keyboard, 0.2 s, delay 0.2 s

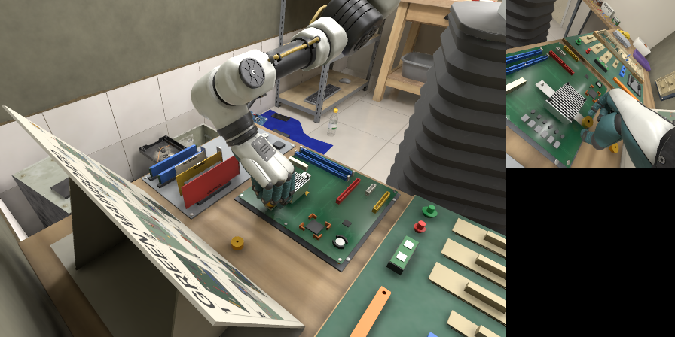R 39 412 423, 0 100 0, 84 1 -55, 16, tips 14 25 124, 15 69 125, 6 43 74, -10 40 66, -21 39 60. Base. Camera 441, 1 62 78, 100 -1 0

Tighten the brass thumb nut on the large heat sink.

> x6 thumb 1 4 0 index 0 -4 0
